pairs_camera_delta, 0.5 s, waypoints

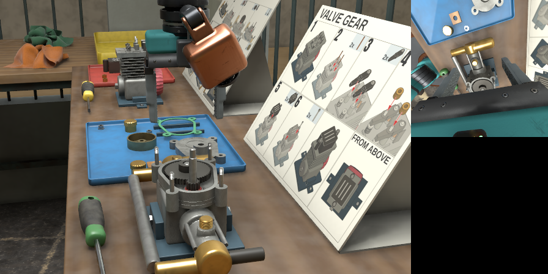R -29 -38 789, 0 94 34, 99 -6 16, 88. Camera 373, 0 -94 -35

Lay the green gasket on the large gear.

position x=-21 y=-36 z=+210 rotation rx=+0.4 ry=-1.9 rz=-0.5
